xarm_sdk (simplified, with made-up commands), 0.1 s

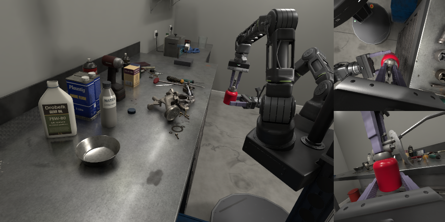R 462 3 906, 38 93 3, 93 -38 0, 70. L 460 -3 1000, 0 0 -100, 76 65 0, 20. Camera -344 930 1426, 75 -46 -47, -48 -87 8
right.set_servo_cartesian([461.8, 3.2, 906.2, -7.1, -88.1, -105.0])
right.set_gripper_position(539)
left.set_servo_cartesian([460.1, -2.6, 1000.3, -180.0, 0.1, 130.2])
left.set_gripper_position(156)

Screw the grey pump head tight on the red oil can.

right.set_servo_cartesian([461.8, 3.3, 906.7, -2.2, -88.1, -109.9])
right.set_gripper_position(465)
left.set_servo_cartesian([459.2, -2.5, 1000.6, -179.9, 0.0, 118.7])
left.set_gripper_position(0)
